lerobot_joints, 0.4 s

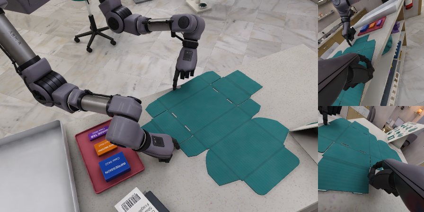R joints 25 8 78 30 -76 -37, 585 -261 770, -6 2 -100, 80 60 -4, 0, tips 33 78 95, 27 111 121, 5 41 64, -11 37 59, -27 36 55. L joints 26 -8 78 27 -99 -74, 519 112 772, -6 4 -100, -10 99 4, 0, tips 32 -78 94, 27 -113 120, 5 -40 64, -11 -37 59, -27 -36 55. Torso joints 430. Base. Camera 790 -619 1487, -31 58 -75, 91 41 -6
{"right_j1.pos": 24.7, "right_j2.pos": 7.5, "right_j3.pos": 77.5, "right_j4.pos": 30.4, "right_j5.pos": -76.5, "right_j6.pos": -37.4, "right_grip.pos": 0, "right_thumb_x.pos": 32.6, "right_thumb_y.pos": 78.4, "right_thumb_z.pos": 94.6, "right_index_x.pos": 26.5, "right_index_y.pos": 110.9, "right_index_z.pos": 121.3, "right_middle_x.pos": 5.0, "right_middle_y.pos": 40.6, "right_middle_z.pos": 63.7, "right_ring_x.pos": -11.2, "right_ring_y.pos": 37.4, "right_ring_z.pos": 58.9, "right_little_x.pos": -26.8, "right_little_y.pos": 36.2, "right_little_z.pos": 54.6, "left_j1.pos": 26.0, "left_j2.pos": -8.5, "left_j3.pos": 77.8, "left_j4.pos": 27.2, "left_j5.pos": -99.5, "left_j6.pos": -73.7, "left_grip.pos": 0, "left_thumb_x.pos": 32.4, "left_thumb_y.pos": -78.2, "left_thumb_z.pos": 94.3, "left_index_x.pos": 26.7, "left_index_y.pos": -112.6, "left_index_z.pos": 120.3, "left_middle_x.pos": 5.0, "left_middle_y.pos": -40.4, "left_middle_z.pos": 64.0, "left_ring_x.pos": -11.2, "left_ring_y.pos": -37.5, "left_ring_z.pos": 58.8, "left_little_x.pos": -26.8, "left_little_y.pos": -36.2, "left_little_z.pos": 54.5, "t1.pos": 429.9, "forward.pos": 0.0, "left.pos": 0.0, "turn_left.pos": 0.0}

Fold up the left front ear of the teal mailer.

{"right_j1.pos": 24.8, "right_j2.pos": 7.1, "right_j3.pos": 77.2, "right_j4.pos": 29.1, "right_j5.pos": -76.7, "right_j6.pos": -37.1, "right_grip.pos": 0, "right_thumb_x.pos": 32.8, "right_thumb_y.pos": 78.3, "right_thumb_z.pos": 94.4, "right_index_x.pos": 26.5, "right_index_y.pos": 111.9, "right_index_z.pos": 120.3, "right_middle_x.pos": 5.0, "right_middle_y.pos": 40.6, "right_middle_z.pos": 63.6, "right_ring_x.pos": -11.1, "right_ring_y.pos": 37.3, "right_ring_z.pos": 58.8, "right_little_x.pos": -26.4, "right_little_y.pos": 35.5, "right_little_z.pos": 54.8, "left_j1.pos": 26.3, "left_j2.pos": -8.8, "left_j3.pos": 78.1, "left_j4.pos": 26.0, "left_j5.pos": -100.6, "left_j6.pos": -73.6, "left_grip.pos": 0, "left_thumb_x.pos": 32.7, "left_thumb_y.pos": -78.2, "left_thumb_z.pos": 94.7, "left_index_x.pos": 26.7, "left_index_y.pos": -108.6, "left_index_z.pos": 122.2, "left_middle_x.pos": 5.0, "left_middle_y.pos": -40.3, "left_middle_z.pos": 64.8, "left_ring_x.pos": -11.1, "left_ring_y.pos": -37.3, "left_ring_z.pos": 58.9, "left_little_x.pos": -26.4, "left_little_y.pos": -35.5, "left_little_z.pos": 54.8, "t1.pos": 429.4, "forward.pos": -0.1, "left.pos": 0.0, "turn_left.pos": 0.0}
